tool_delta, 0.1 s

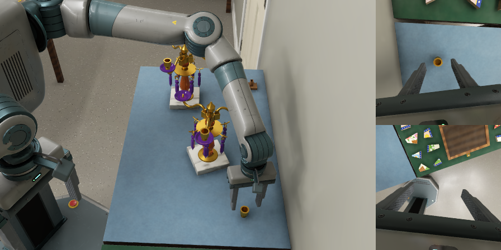R -258 642 383, 0 100 0, -50 0 -87, 128. L 179 999 658, 0 100 0, -99 0 -15, 68. Base. Camera 1821, 0 71 71, 100 0 0

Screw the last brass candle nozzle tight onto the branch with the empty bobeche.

R500500500 L501499514500500501474 B500500500
